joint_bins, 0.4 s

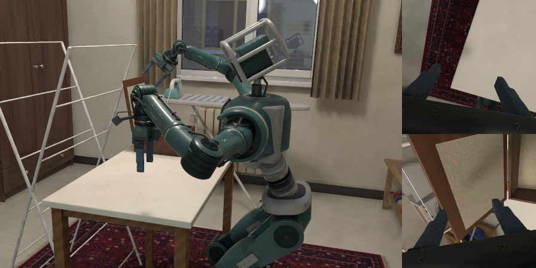R joints 135 55 -110 79 -76 71 -71, 587 -349 335, 65 16 -75, -75 -1 -66, 74. L joints 96 86 -68 123 106 -113 48, 310 372 164, 0 1 -100, 12 -99 -1, 90. Torso joints 271. Base. Camera -142 1445 550, 24 -94 -24, -97 -26 3

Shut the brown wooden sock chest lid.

112 100 135 78 137 126 106 172 128 128 128 129 128 128 128 208 128 128 128 128
